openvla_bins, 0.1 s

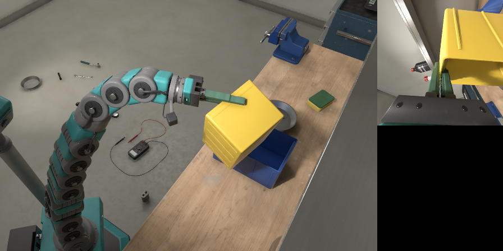R 125 -58 739, 98 19 -6, 0 30 95, 3. Camera 1806, 1 -62 -78

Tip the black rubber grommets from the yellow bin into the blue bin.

136 117 136 118 129 122 0
